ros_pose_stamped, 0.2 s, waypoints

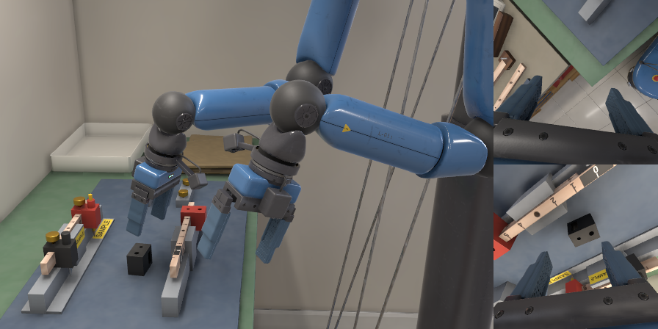R 534 -63 114, 26 -12 -96, 59 81 6, 74. L 417 215 190, 38 0 -93, -88 -30 -36, 94. Base. Camera 562 908 597, -21 -91 -36, -98 22 0
right_pose: {position: {x: 0.5342, y: -0.0626, z: 0.1141}, orientation: {x: 0.310, y: 0.940, z: -0.015, w: 0.142}}
right_gripper: {position: 0.0736}
left_pose: {position: {x: 0.4174, y: 0.2151, z: 0.1900}, orientation: {x: -0.791, y: 0.581, z: -0.155, w: 0.111}}
left_gripper: {position: 0.0940}
base: {forward: 0.0000, left: 0.0000, turn_left: 0.000}

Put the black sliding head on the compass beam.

right_pose: {position: {x: 0.5513, y: -0.0522, z: 0.0940}, orientation: {x: 0.207, y: 0.964, z: -0.032, w: 0.167}}
left_pose: {position: {x: 0.4165, y: 0.2168, z: 0.1887}, orientation: {x: -0.792, y: 0.580, z: -0.155, w: 0.112}}
base: {forward: -0.0001, left: 0.0000, turn_left: 0.000}
